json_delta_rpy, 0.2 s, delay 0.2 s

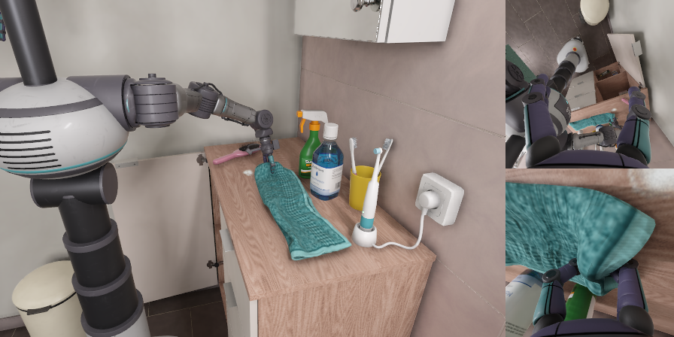R 289 -470 841, -28 -18 -94, 94 15 -30, 2, tips 0 -4 92, 8 8 95, -8 10 96. L 262 170 1263, 0 0 -100, 94 -34 0, 83, tips 0 50 96, 8 -49 97, -8 -49 97. Camera -618 -322 1290, 90 -8 -43, -10 -100 -1

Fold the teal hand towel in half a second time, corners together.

{"right": {"position": {"x": -4.7, "y": -0.6, "z": 17.5}, "rotation": {"roll": -0.4, "pitch": -4.9, "yaw": -1.0}, "grip": 0.00, "thumb": {"thumb_x": 0.0, "thumb_y": -3.8, "thumb_z": 3.0}, "index": {"index_x": 0.0, "index_y": 3.1, "index_z": 2.0}, "middle": {"middle_x": 0.0, "middle_y": 3.1, "middle_z": 2.0}}}
